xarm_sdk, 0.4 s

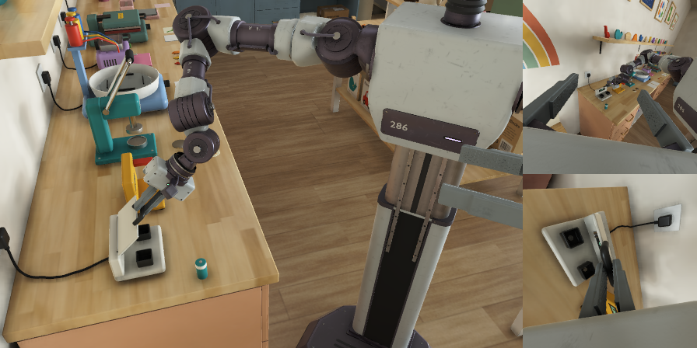R 410 -550 1049, 51 -51 -69, 49 -49 72, 12. L 452 82 1422, -4 -100 -7, -99 5 -11, 104. Camera 922 78 1733, -69 -40 -61, -49 87 0
right.set_servo_cartesian([409.6, -549.5, 1048.6, 133.6, -0.3, 45.0])
right.set_gripper_position(98)
left.set_servo_cartesian([451.6, 81.9, 1422.0, -122.3, -82.4, -150.4])
left.set_gripper_position(850)

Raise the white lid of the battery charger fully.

right.set_servo_cartesian([445.1, -586.2, 1073.2, 134.3, 0.1, 45.0])
right.set_gripper_position(88)
left.set_servo_cartesian([451.6, 81.6, 1422.1, -122.0, -82.4, -150.7])
